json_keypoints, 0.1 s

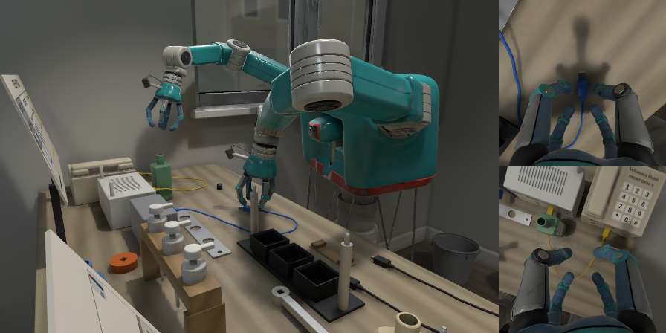R 602 -139 198, 27 21 -94, -9 -97 -24, 45, tips 0 -29 123, 29 0 124, 0 29 123, -29 0 123. L 374 131 31, 18 -12 -98, 22 -96 15, 39, tips 0 25 123, 25 0 123, 0 -27 123, -26 0 123. Base. Camera 551 941 351, -20 -94 -27, -98 21 -1
{"right": {"points": [568.9, -163.5, 310.7, 604.5, -107.1, 205.7, 598.9, -170.0, 190.2], "thumb": [0.0, -29.1, 123.2], "index": [29.1, 0.0, 123.6], "middle": [0.0, 29.3, 123.1], "ring": [-28.9, 0.0, 123.4]}, "left": {"points": [353.4, 145.5, 147.9, 380.8, 103.2, 35.1, 368.1, 159.7, 26.0], "thumb": [0.0, 25.5, 123.1], "index": [25.3, 0.0, 123.0], "middle": [0.0, -26.5, 123.0], "ring": [-25.9, 0.0, 122.8]}, "base": [0.0, 0.0, 0.000]}

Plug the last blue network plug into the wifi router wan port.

{"right": {"points": [568.7, -163.5, 310.8, 604.3, -107.1, 205.8, 598.7, -170.0, 190.3], "thumb": [0.0, -29.2, 123.2], "index": [29.2, 0.0, 123.5], "middle": [0.0, 29.4, 123.0], "ring": [-29.7, 0.0, 123.3]}, "left": {"points": [353.0, 145.1, 133.7, 379.7, 106.7, 20.4, 368.9, 155.1, 12.5], "thumb": [0.0, 20.6, 123.1], "index": [20.4, 0.0, 123.1], "middle": [0.0, -21.6, 123.0], "ring": [-21.5, 0.0, 122.9]}}
